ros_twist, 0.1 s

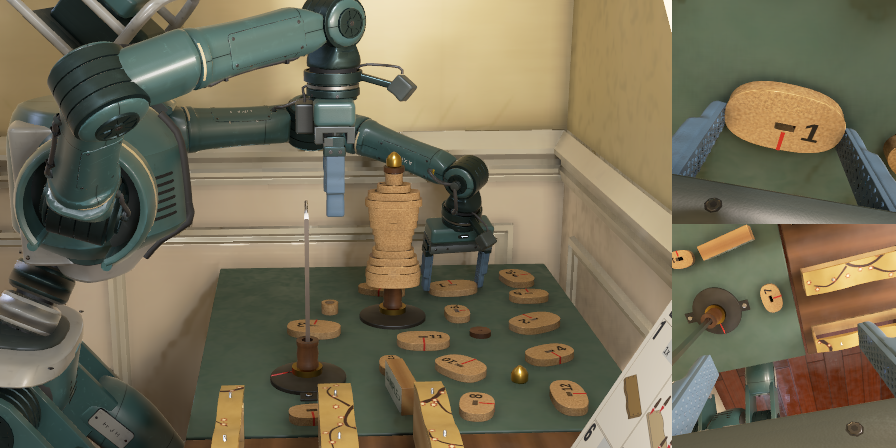R 369 -308 317, 0 0 -100, 0 -100 0, 110. L 597 226 19, -5 25 -97, -99 -17 0, 87. Base. Camera 324 -1604 644, 4 96 -27, 100 -4 0

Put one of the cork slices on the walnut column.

right_twist: {linear: {x: 0.000, y: 0.000, z: 0.000}, angular: {x: 0.00, y: 0.00, z: 0.00}}
right_gripper: {position: 0.110}
left_twist: {linear: {x: 0.016, y: -0.066, z: 0.147}, angular: {x: -0.04, y: -0.04, z: 0.01}}
left_gripper: {position: 0.085}
cmd_vel: {linear: {x: 0.000, y: 0.000}, angular: {z: 0.00}}
